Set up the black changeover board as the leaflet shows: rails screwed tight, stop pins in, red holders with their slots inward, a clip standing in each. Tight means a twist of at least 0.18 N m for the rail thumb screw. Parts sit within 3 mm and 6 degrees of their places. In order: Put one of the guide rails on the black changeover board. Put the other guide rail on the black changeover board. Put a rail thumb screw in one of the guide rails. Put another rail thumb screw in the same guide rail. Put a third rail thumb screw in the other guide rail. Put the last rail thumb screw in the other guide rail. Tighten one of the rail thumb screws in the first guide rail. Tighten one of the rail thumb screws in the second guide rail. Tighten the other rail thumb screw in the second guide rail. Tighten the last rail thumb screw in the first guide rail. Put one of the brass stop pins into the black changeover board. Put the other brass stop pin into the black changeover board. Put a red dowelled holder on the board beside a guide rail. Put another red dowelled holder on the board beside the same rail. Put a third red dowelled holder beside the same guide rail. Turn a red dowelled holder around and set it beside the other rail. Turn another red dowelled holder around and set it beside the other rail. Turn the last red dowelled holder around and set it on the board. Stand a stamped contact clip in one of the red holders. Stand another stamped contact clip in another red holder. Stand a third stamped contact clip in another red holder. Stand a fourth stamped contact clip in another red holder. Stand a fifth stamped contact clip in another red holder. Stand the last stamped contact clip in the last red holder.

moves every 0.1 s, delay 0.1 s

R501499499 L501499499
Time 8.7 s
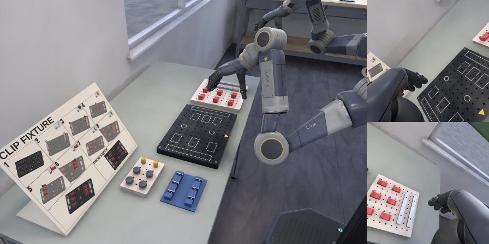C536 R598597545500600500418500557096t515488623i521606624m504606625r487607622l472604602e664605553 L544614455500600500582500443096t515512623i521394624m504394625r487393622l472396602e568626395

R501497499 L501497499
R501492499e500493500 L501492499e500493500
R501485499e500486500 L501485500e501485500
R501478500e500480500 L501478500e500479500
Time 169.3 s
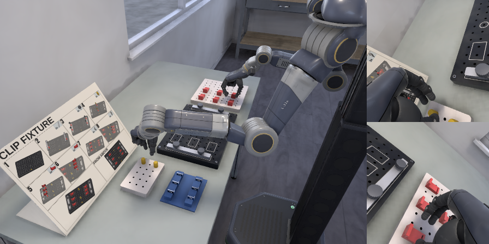C536 R563663531501600500406501535031t515524624i524570625m506570625r490540566l479539559e663625504 L472660427501600500543499409023t515472624i523434626m506434625r490460566l479461559e553616399

R502503500 L496514498t500501500
L501508499
hold
L502500501
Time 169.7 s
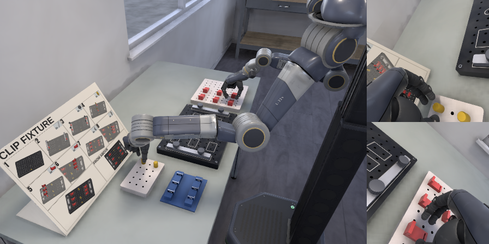C536 R564664531500600500406500535031t515524624i524570625m506570625r490540566l479539559e663625504 L468665426500600500541500409024t515473624i523434626m506434625r490460566l479461559e552616400

hold
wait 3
R501500501 L501499501
hold
hold
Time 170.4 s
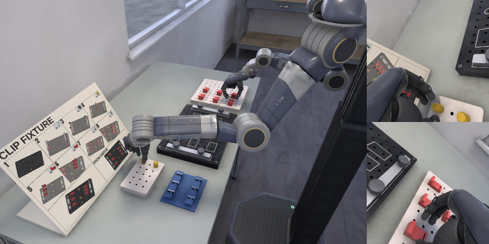C536 R564665531501600500407501536031t515524624i524570625m506570625r490540566l479539559e663625504 L468665427500600500541500409024t515473624i523434626m506434625r490460566l479461559e552616400

hold
L501504502
L502509503501500501500
L502512502
L501511501
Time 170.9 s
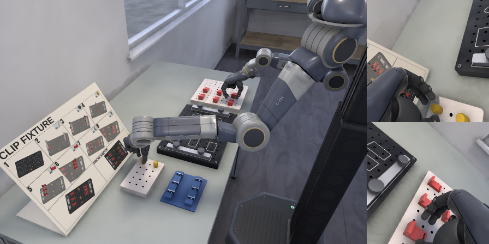C536 R564665531501600500407501536031t515524624i524570625m506570625r490540566l479539559e663625504 L469668428500600500541501409024t515473624i523434626m506434625r490460566l479461559e553616401

L501506501
L501501500
hold
Lt500496500i500506500m500504500
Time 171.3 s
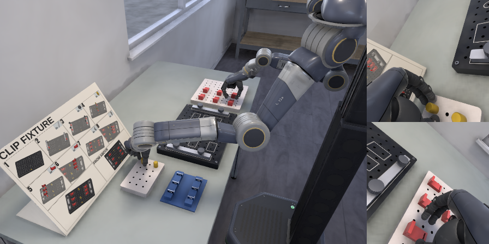C536 R564665531501600500407501536031t515524624i524570625m506570625r490540566l479539559e663625504 L469671428499600500541501409024t515473624i523434626m506434625r490460566l479461559e553616401

Lt500495500m500505500
Li500507499m500505500
Lt500496500i500507499m500505500
Lt500496500i500506500m500505500
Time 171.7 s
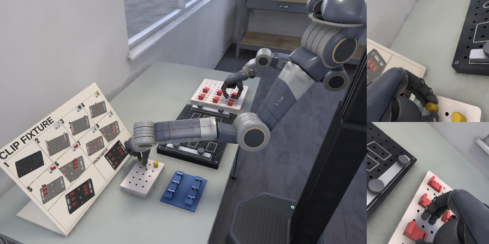C536 R564665531501600500407501536031t515524624i524570625m506570625r490540566l479539559e663625504 L469671428499600500541501409014t515468624i523441625m506439625r490460566l479461559e553616401

Lt500496500i501500500m500505500
L501500500t500501500i500499500m500505500
L501500500t501497499i499504499m500501499
Lt501492498i499507498m500503498r500500498l500500499
Lt501489497i499507498m500503498r500500497l501500497
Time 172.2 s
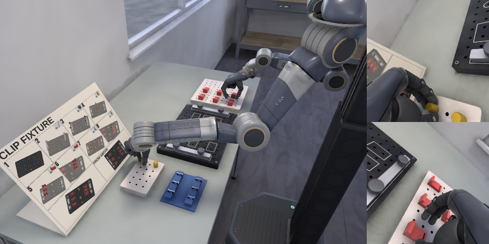C536 R564665531501600500407501536031t515524624i524570625m506570625r490540566l479539559e663625504 L468671428499600500541501409010t515468625i524442626m506443626r490460566l479461559e553616401

Lm500504498
L501498500t501490497r500500497
L501493500r500500497l500500498
L501485500l500500498
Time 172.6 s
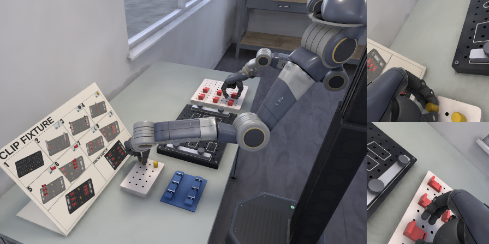C536 R564665531501600500407501536031t515524624i524570625m506570625r490540566l479539559e663625504 L469671428500600500541501409008t514466624i524443626m506443625r490460563l479461557e553616401

L501477500r500500497l500500498
L503471502l500499498
L508466511r500499497l500499498
L515466521
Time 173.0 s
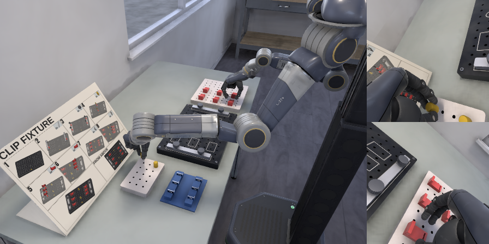C536 R564665531501600500407501536031t515524624i524570625m506570625r490540566l479539559e663625504 L469660428499600500541501409008t514466624i524443626m506443625r490460559l479460554e554617400

L523478532t502490497i498506498r500499498l500499498
L529492541501500500500t502489497i498507498m499505498r500499498
L531499545t503487496i498508497
L531500545r499499499l500499499e518512510
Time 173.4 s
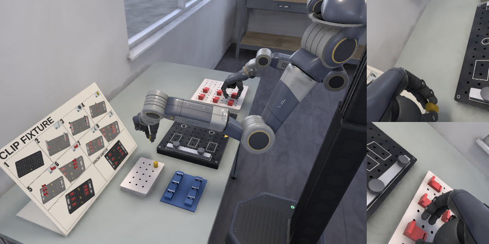C536 R564665531501600500407501536031t515524624i524570625m506570625r490540566l479539559e663625504 L478653441499600501541501409008t514466624i524443626m506443625r490459557l478459552e559621403

L531499544501500500500t502489496m500504498r499499499e517510509
L531499544t502488496
L531500544501500500500
L531501543501500500500r500499500
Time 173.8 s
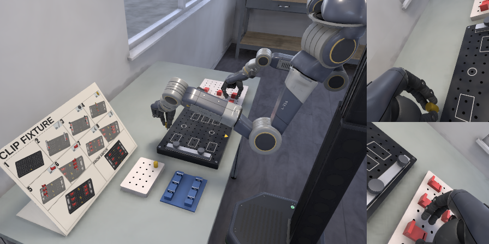C536 R564665532501600500407501536031t515524624i524570625m506570625r490540566l479539559e663625504 L491652461499600502541502409007t515466624i524443626m506444625r490458556l478458551e567626408

L529502542502500501500
L527506538
L519516526
L510524513
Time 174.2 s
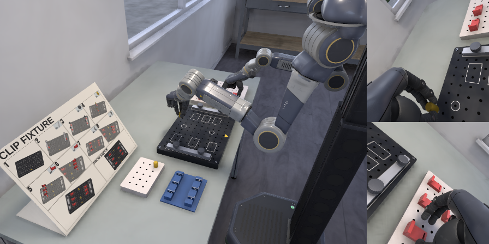C536 R564665532501600500407501536031t515524624i524570625m506570625r490540566l479539559e663625504 L504654480498600504541504409007t514466624i524443626m506444625r490457556l478458551e573629412

L504523504
L501517500
L501508499
hold
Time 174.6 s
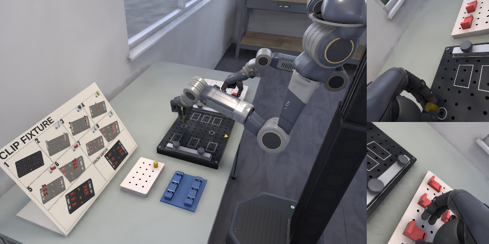C536 R564665532501600500407501536031t515524624i524570625m506570625r490540566l479539559e663625504 L506664483498600504541504409007t514466624i524443626m506444625r490457556l478458551e577630413

hold
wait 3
L500500499
hold
hold
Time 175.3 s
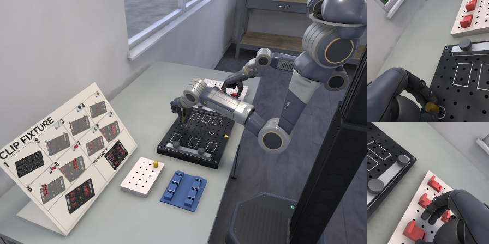C536 R564665532501600500407501536031t515524624i524570625m506570625r490540566l479539559e663625504 L506664483498600504541504409007t514466624i524443626m506444625r490457556l478458551e577630413

hold
L501500500500500499500
L500501500
L500502500500500498500
L500502500
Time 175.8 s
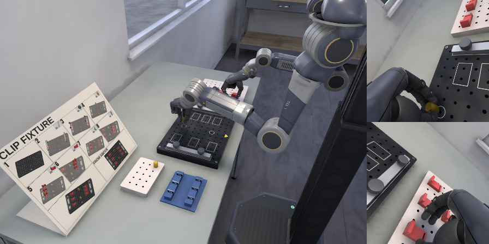C536 R564665532500600500407501536031t515524624i524570625m506570625r490540566l479539559e663625504 L506665483499600504541504409007t514466624i524443626m506444625r490457556l478458551e576630413

L500503500i498509497m500503499
L500504500
L501505500
L501506499
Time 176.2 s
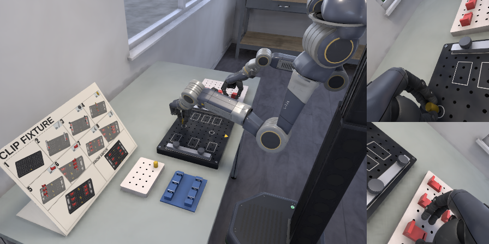C536 R564665532501600500407501536031t515524624i524570625m506570625r490540566l479539559e663625504 L505666483501600504541503409007t514466624i524443626m506444625r490457556l478458551e576629413

L501508499
L501508500
L501505500
hold
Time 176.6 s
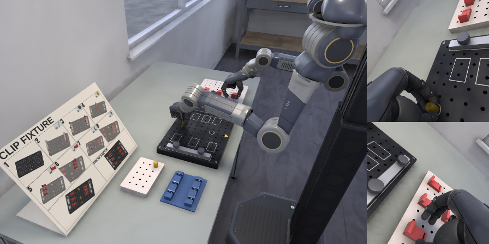C536 R564665532501600500407501536031t515524624i524570625m506570625r490540566l479539559e663625504 L505670483501600504541503409007t514466624i524443626m506444625r490457556l478458551e576630413

hold
Lt501494498i499505498m500502499
Lt500501500i500501500m500501500
Lt500501500i500498500m500498500
Lt500502500i500497500m500497500
Lt500503500i500496500m500495500
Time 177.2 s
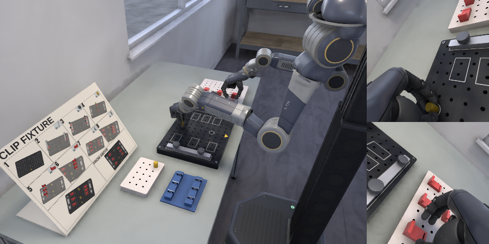C536 R564665532501600500407501536031t515524624i524570625m506570625r490540566l479539559e663625504 L505670483500600504541503409010t514468624i524442626m506443625r490457556l478458551e576630413

Lt500505500i500492500m500493500r500501502l500501501
Lt501503500i499494499r500500504l501502505
Lt501501500r500501504l500501503
Li499500500r500502506l501502505
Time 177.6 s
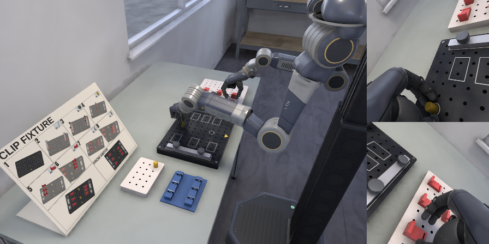C536 R564665532500600500407501536031t515524624i524570625m506570625r490540566l479539559e663625504 L505670483501600504541503409021t515472624i524435625m506436625r490458560l478459554e577630413

Lr500502505l500500503
L501496500i500501500r500501504l500500502
L501491500r500500502l500500502
L500482497r500500502
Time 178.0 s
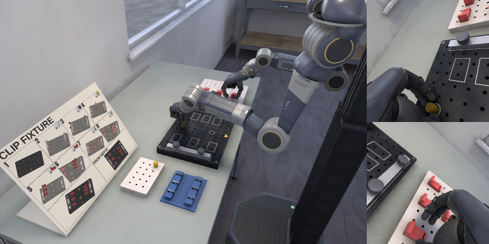C536 R564665532501600500407501536031t515524624i524570625m506570625r490540566l479539559e663625504 L506669483501600504541503409021t515471624i523436625m506436625r490460564l478460557e577630413

L498473493
L493474482499500500500t500502500i500498500m500498500l501500501
L487484468
L483493458t500501500l501501501
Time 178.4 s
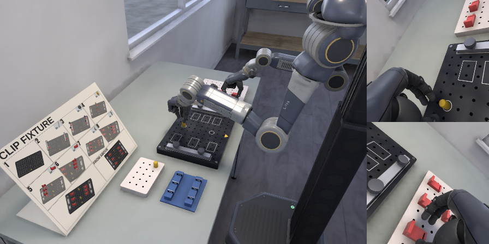C536 R564665532500600500407501536031t515524624i524570625m506570625r490540566l479539559e663625504 L503660477500600503541503409022t515472624i523435625m506435625r490460566l478460559e575629413

L482497455499501500500
L481499454e492496488
L481499454499500500500
L482499454
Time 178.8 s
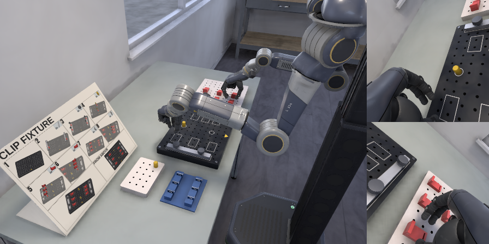C536 R564665532500600500407501536031t515524624i524570625m506570625r490540566l479539559e663625504 L493659455500600502541502409024t515473624i523434625m506434625r490460566l479461560e572628407

L482499455499500500500
L482499455
L482500455499500500500
L483503458
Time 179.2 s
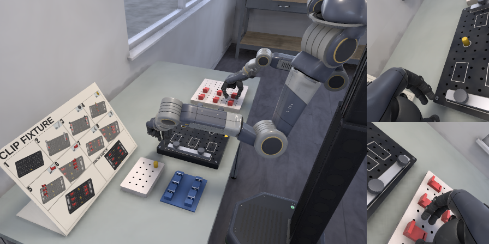C536 R564665532500600500407501536031t515524624i524570625m506570625r490540566l479539559e663625504 L486659437500600501541501409024t515473624i523434625m506434625r490460566l479461560e568626404

L485509464499499501500
L490513475
L496513489499500500500
L500510498
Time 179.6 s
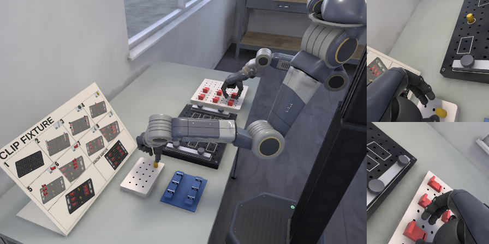C536 R564665531501600500407501536031t515524624i524570625m506570625r490540566l479539559e663625504 L480663423500600500542500409024t515473624i523434625m506434625r490460566l479461560e563623400

hold
L502500501
hold
hold
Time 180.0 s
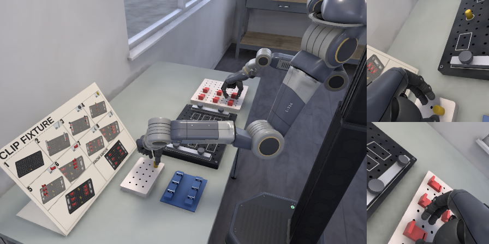C536 R564665531501600500407501536031t515524624i524570625m506570625r490540566l479539559e663625504 L480665423500600500541500409024t515473624i523434625m506434625r490460566l479461560e563623400

hold
hold
hold
L501499501
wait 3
L502505500
L502511500500500501500
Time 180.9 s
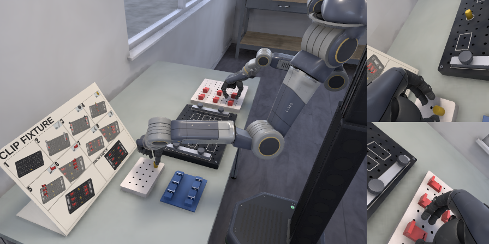C536 R564665531501600500407501536031t515524624i524570625m506570625r490540566l479539559e663625504 L480666423500600500541500409024t515473624i523434625m506434625r490460566l479461560e563623400

L501513500
L501512500
L501507500
hold
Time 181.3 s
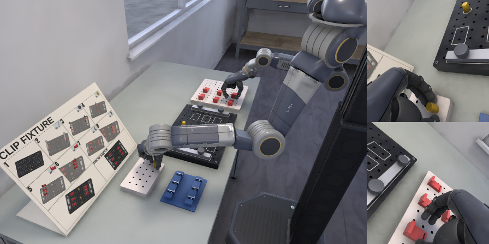C536 R564665531501600500407501536031t515524624i524570625m506570625r490540566l479539559e663625504 L480671423500600500541500409024t515473624i523434625m506434625r490460566l479461560e564623400

hold
Lt500496500i500503500m500504500
Lt500495500i500504500
Li500504500m500504500
Lt500496500i500504500m500504500
Lt500497500i500504500m500504500
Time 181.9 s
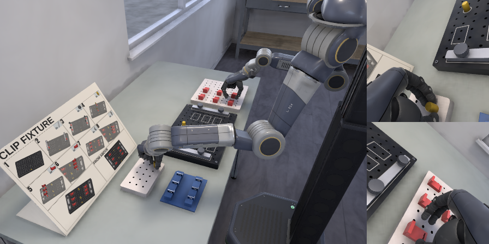C536 R564665531501600500407501536031t515524624i524570625m506570625r490540566l479539559e663625504 L480671423500600500541500409015t515468624i523438625m506438625r490460566l479461560e564623400

Lt500497500i500504500m500504500
Lt500496500i500505500m500505500
Lt500501500i500499500m500505500
Lt500498499i500501499m500500499
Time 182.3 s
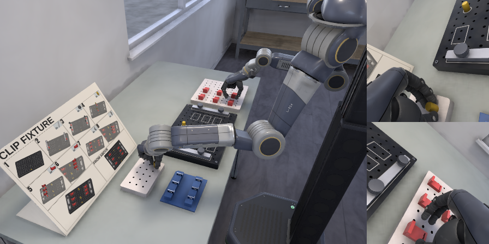C536 R564665531501600500407501536031t515524624i524570625m506570625r490540566l479539559e663625504 L480671423499600500541500409010t515466625i524441626m506442625r490460566l479461560e564623400

Lt501492497i499503498m500501498r500500498l500500499
Lt501489497i499505499m500502498r500500497l500500497
Ll501500497
Lt501492498i499505499m500504499r500500497
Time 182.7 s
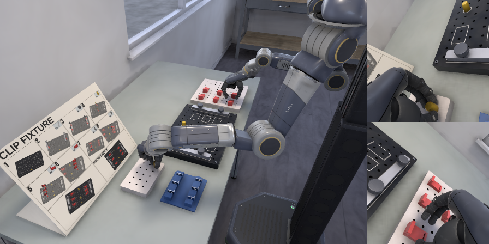C536 R564665531501600500407501536031t515524624i524570625m506570625r490540566l479539559e663625504 L480671423500600500541500409009t515465624i524441625m506442625r490460565l479461558e564623400

Lr500500497l501499497
L501494500i499506498
L501487500r500500497l500500498
L501479500t501491497r500500497l500500498
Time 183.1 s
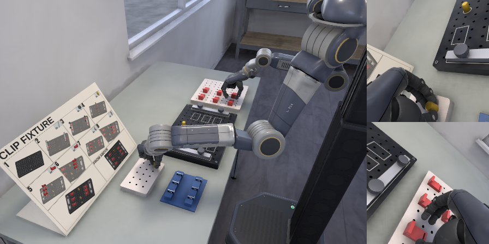C536 R564665531501600500407501536031t515524624i524570625m506570625r490540566l479539559e663625504 L480670423500600500541500409008t515465624i524441626m506442625r490460561l479460555e564623400

L503473501l500500498
L509467507m500504498r500499497l500499498
L517466514i499506498
L527478524t501490497l500499499
